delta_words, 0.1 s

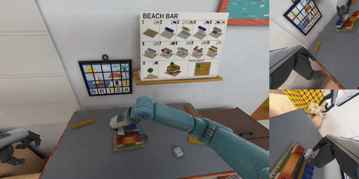R -69 442 295, 1 96 27, -100 0 5, 16, tips 15 24 124, 15 65 125, 7 45 63. L -388 394 173, 0 100 0, -15 0 -99, 26, tips 15 -18 124, 15 -75 125, 7 -44 74. Base. Head -16 34. Camera 547, 0 56 83, 100 0 0

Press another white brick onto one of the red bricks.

R left 9 down 16 near 21 ccw 9 close 15t502521494i503480493m500500500 L right 0 open 1t500501500i500500500m500500500 B500500500 E500500
